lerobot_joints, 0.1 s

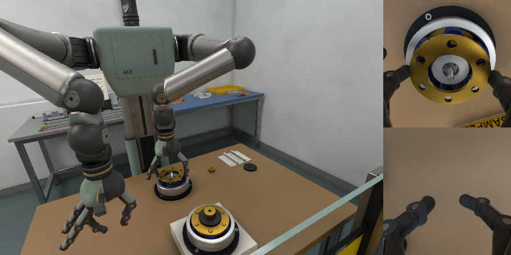R joints 102 27 -127 91 -58 10 -118, 562 -185 116, 0 0 -100, 4 -100 0, 29, tips 0 -24 145, 23 100 131, 0 23 146, -23 102 129. L joints 87 11 -114 116 -69 -14 77, 349 20 70, 1 0 -100, 44 90 0, 92, tips 0 59 145, 23 -78 145, 0 -51 147, -23 -81 144. Torso joints 853. Base. Camera 981 -124 494, -87 33 -36, 38 92 -6
{"right_j1.pos": 101.8, "right_j2.pos": 26.9, "right_j3.pos": -126.5, "right_j4.pos": 91.3, "right_j5.pos": -58.3, "right_j6.pos": 9.5, "right_j7.pos": -118.3, "right_grip.pos": 23, "right_thumb_x.pos": 0.0, "right_thumb_y.pos": -24.1, "right_thumb_z.pos": 144.8, "right_index_x.pos": 23.0, "right_index_y.pos": 100.2, "right_index_z.pos": 131.4, "right_middle_x.pos": 0.0, "right_middle_y.pos": 22.7, "right_middle_z.pos": 146.3, "right_ring_x.pos": -23.0, "right_ring_y.pos": 102.2, "right_ring_z.pos": 129.2, "left_j1.pos": 86.7, "left_j2.pos": 10.8, "left_j3.pos": -114.2, "left_j4.pos": 116.2, "left_j5.pos": -68.7, "left_j6.pos": -14.4, "left_j7.pos": 77.4, "left_grip.pos": 73, "left_thumb_x.pos": 0.0, "left_thumb_y.pos": 58.8, "left_thumb_z.pos": 145.3, "left_index_x.pos": 23.0, "left_index_y.pos": -77.6, "left_index_z.pos": 145.1, "left_middle_x.pos": 0.0, "left_middle_y.pos": -50.7, "left_middle_z.pos": 146.8, "left_ring_x.pos": -23.0, "left_ring_y.pos": -80.9, "left_ring_z.pos": 144.2, "t1.pos": 853.4, "forward.pos": 0.0, "left.pos": 0.0, "turn_left.pos": 0.0}

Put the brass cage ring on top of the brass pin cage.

{"right_j1.pos": 101.8, "right_j2.pos": 26.9, "right_j3.pos": -126.5, "right_j4.pos": 91.3, "right_j5.pos": -58.3, "right_j6.pos": 9.5, "right_j7.pos": -118.3, "right_grip.pos": 23, "right_thumb_x.pos": 0.0, "right_thumb_y.pos": -23.6, "right_thumb_z.pos": 144.8, "right_index_x.pos": 23.0, "right_index_y.pos": 102.5, "right_index_z.pos": 129.2, "right_middle_x.pos": 0.0, "right_middle_y.pos": 22.5, "right_middle_z.pos": 146.3, "right_ring_x.pos": -23.0, "right_ring_y.pos": 101.7, "right_ring_z.pos": 129.6, "left_j1.pos": 86.3, "left_j2.pos": 10.8, "left_j3.pos": -114.8, "left_j4.pos": 115.7, "left_j5.pos": -68.1, "left_j6.pos": -14.8, "left_j7.pos": 75.1, "left_grip.pos": 61, "left_thumb_x.pos": 0.0, "left_thumb_y.pos": 42.9, "left_thumb_z.pos": 146.2, "left_index_x.pos": 23.0, "left_index_y.pos": -78.4, "left_index_z.pos": 144.6, "left_middle_x.pos": 0.0, "left_middle_y.pos": -29.1, "left_middle_z.pos": 145.8, "left_ring_x.pos": -23.0, "left_ring_y.pos": -80.5, "left_ring_z.pos": 144.4, "t1.pos": 853.5, "forward.pos": -0.1, "left.pos": 0.1, "turn_left.pos": 0.0}
